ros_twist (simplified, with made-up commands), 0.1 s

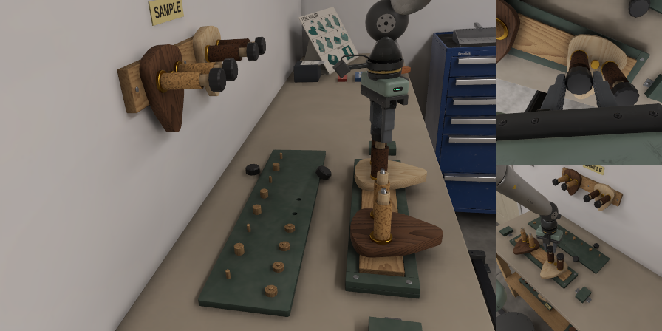R 399 -88 152, 0 0 -100, 43 -90 0, 37. Base. Camera 430 763 482, 27 -87 -42, -96 -26 -9

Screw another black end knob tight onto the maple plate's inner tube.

twist: {linear: {x: 0.000, y: 0.000, z: 0.000}, angular: {x: 0.00, y: 0.00, z: -2.01}}
gripper: {position: 0.028}
cmd_vel: {linear: {x: 0.000, y: 0.000}, angular: {z: 0.00}}
